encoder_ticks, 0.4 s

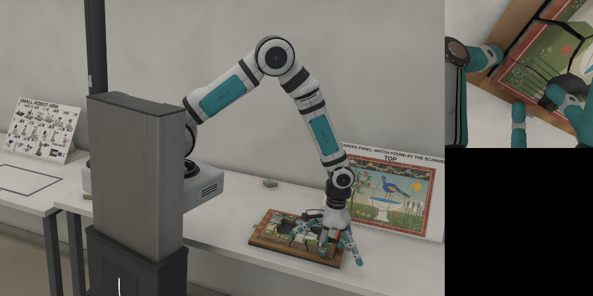R joints 54 41 110 3 29 -56, 352 -396 38, 3 1 -100, 100 -3 2, 64, tips 0 -40 146, 112 -36 130, 24 33 147, -23 32 146, -112 -36 129. Torso joints 715. Base. Camera -769 -754 746, 77 54 -33, 59 -80 5
2667,2510,3302,2086,2376,1414,64,0,-40,146,112,-36,130,24,33,147,-23,32,146,-112,-36,129,715,0,0,2048

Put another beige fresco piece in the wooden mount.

2656,2463,3329,2084,2398,1423,77,0,-47,146,112,-36,130,28,38,147,-27,37,146,-112,-36,129,715,0,0,2048
